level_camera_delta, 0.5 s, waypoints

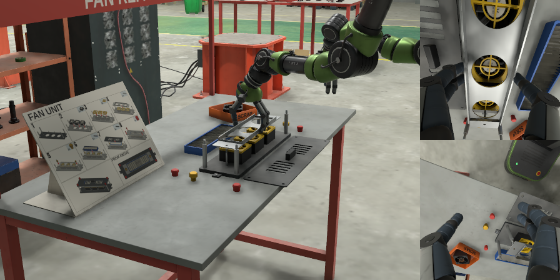R 436 470 1986, 0 100 0, -5 0 -100, 97, tips 0 -58 146, 12 56 147, -12 57 147. L 124 551 1763, 0 100 0, -88 0 47, 80, tips 0 49 145, 12 -49 147, -12 -49 147. Base. Camera 647, 0 32 95, 100 1 0

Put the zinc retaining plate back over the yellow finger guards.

R500500500500500500501t500500500i500500500m500500500 L500500500500500500485t500478498i500517499m500517499 B500500500
